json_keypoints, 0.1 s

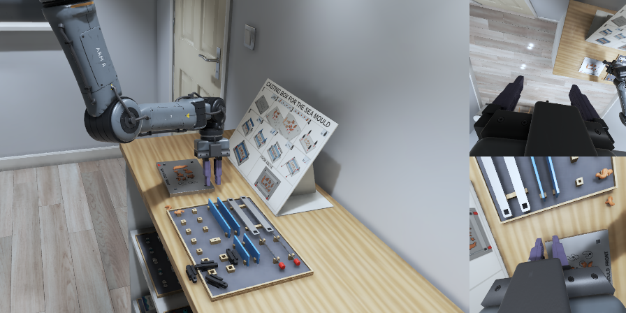R 422 -139 41, -3 -28 -96, -99 10 0, 20. L 440 374 555, 0 0 -100, 0 -100 0, 94. Base. Camera -6 -1152 665, 39 81 -44, 91 -40 8
{"right": {"points": [425.2, -105.7, 156.3, 441.7, -141.5, 41.1, 401.7, -137.3, 41.1]}, "left": {"points": [440.1, 374.0, 674.7, 440.1, 317.0, 554.7, 440.1, 431.0, 554.7]}, "base": [0.0, 0.0, 0.000]}

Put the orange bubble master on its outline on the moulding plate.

{"right": {"points": [422.5, -104.2, 166.6, 440.3, -140.1, 51.7, 400.2, -137.2, 51.6]}, "left": {"points": [440.1, 373.9, 674.4, 440.2, 316.9, 554.5, 440.2, 430.9, 554.4]}}
